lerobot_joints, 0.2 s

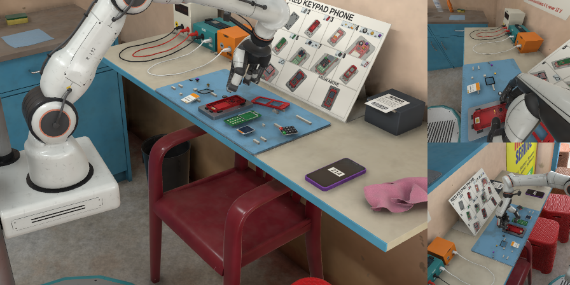R joints 1 33 78 -1 94 -91, 602 95 58, -47 -8 -88, 41 86 -30, 28, tips 23 32 155, 23 102 157, 8 62 106, -14 57 94, -30 55 85. Torso joints 449. Base. Camera -131 -1332 791, 37 79 -49, 90 -44 -2
{"j1.pos": 0.9, "j2.pos": 33.0, "j3.pos": 78.3, "j4.pos": -0.7, "j5.pos": 93.9, "j6.pos": -91.0, "grip.pos": 21, "thumb_x.pos": 23.3, "thumb_y.pos": 32.2, "thumb_z.pos": 154.8, "index_x.pos": 23.1, "index_y.pos": 101.8, "index_z.pos": 156.7, "middle_x.pos": 8.3, "middle_y.pos": 62.1, "middle_z.pos": 105.8, "ring_x.pos": -14.3, "ring_y.pos": 57.4, "ring_z.pos": 93.7, "little_x.pos": -30.3, "little_y.pos": 55.0, "little_z.pos": 84.5, "t1.pos": 448.9, "forward.pos": 0.0, "left.pos": 0.0, "turn_left.pos": 0.0}

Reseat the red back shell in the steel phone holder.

{"j1.pos": 1.7, "j2.pos": 37.3, "j3.pos": 73.2, "j4.pos": -2.5, "j5.pos": 103.1, "j6.pos": -102.4, "grip.pos": 21, "thumb_x.pos": 23.3, "thumb_y.pos": 32.2, "thumb_z.pos": 154.8, "index_x.pos": 22.6, "index_y.pos": 101.8, "index_z.pos": 156.7, "middle_x.pos": 8.3, "middle_y.pos": 62.1, "middle_z.pos": 105.9, "ring_x.pos": -14.4, "ring_y.pos": 57.4, "ring_z.pos": 93.9, "little_x.pos": -30.0, "little_y.pos": 55.0, "little_z.pos": 84.6, "t1.pos": 448.9, "forward.pos": -0.1, "left.pos": -0.2, "turn_left.pos": 0.0}
